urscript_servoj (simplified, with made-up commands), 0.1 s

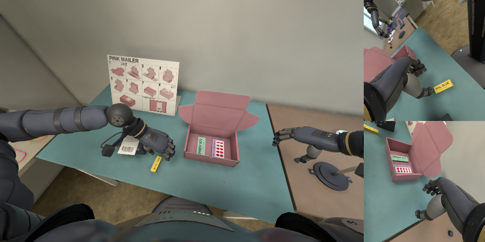R joints 24 128 -51 136 139 -19 -50, 321 -367 965, 0 0 -100, 81 59 0, 61, tips 15 8 124, 21 85 126, 4 85 125, -13 85 121, -28 87 109. L joints 78 57 -92 132 98 -54 -37, 317 98 901, 1 0 -100, 26 96 0, 51, tips 15 -14 124, 21 -79 125, 4 -80 126, -13 -80 121, -28 -82 109. Torso joints 668. Base. Head 2 52. Camera 125 2 1372, 62 2 -79, 3 -100 0
right: servoj([0.4142, 2.2386, -0.8926, 2.3752, 2.4184, -0.3383, -0.8670])
right: rq_move(92)
right: set_thumb([0.015, 0.008, 0.124])
right: set_index([0.021, 0.085, 0.126])
right: set_middle([0.004, 0.085, 0.125])
right: set_ring([-0.013, 0.085, 0.121])
right: set_little([-0.028, 0.087, 0.109])
left: servoj([1.3608, 0.9928, -1.6098, 2.3056, 1.7069, -0.9364, -0.6500])
left: rq_move(120)
left: set_thumb([0.015, -0.014, 0.124])
left: set_index([0.021, -0.079, 0.125])
left: set_middle([0.004, -0.080, 0.126])
left: set_ring([-0.013, -0.080, 0.121])
left: set_little([-0.028, -0.082, 0.109])
set_torso([0.668])
set_base([0.000, 0.000, 0.0000])
set_head([0.0339, 0.9060])

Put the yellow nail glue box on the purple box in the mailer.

right: servoj([0.4126, 2.2346, -0.8927, 2.3702, 2.4179, -0.3401, -0.8682])
right: set_thumb([0.015, 0.009, 0.124])
right: set_little([-0.027, 0.088, 0.109])
left: servoj([1.3325, 1.0745, -1.6133, 2.3202, 1.7416, -0.9538, -0.7510])
left: rq_move(119)
left: set_index([0.021, -0.080, 0.125])
set_base([0.000, 0.000, 0.0001])
set_head([0.0321, 0.9058])
